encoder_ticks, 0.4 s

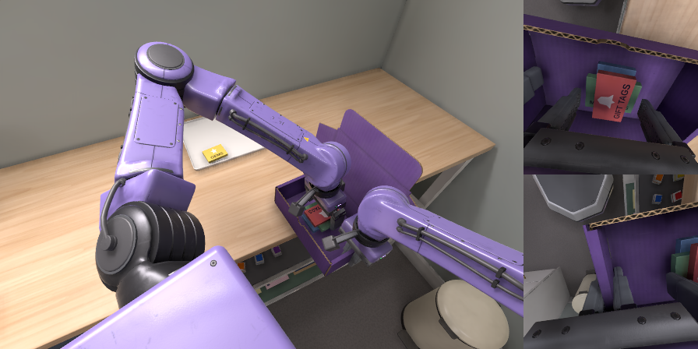R joints 101 -6 65 84 -53 -78 116, 410 116 884, 0 0 -100, 16 99 0, 13. L joints 123 62 42 127 -81 -69 73, 439 240 905, 20 -3 -98, 16 99 0, 89. Torso joints 764. Base. Head 53 50. Camera 97 61 1475, 39 51 -77, 79 -61 0
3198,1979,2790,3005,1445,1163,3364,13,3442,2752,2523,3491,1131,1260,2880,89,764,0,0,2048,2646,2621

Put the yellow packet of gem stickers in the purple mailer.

3197,1978,2791,3002,1449,1161,3362,0,3571,2841,2523,3524,1273,1132,2790,89,764,0,0,2048,2646,2621
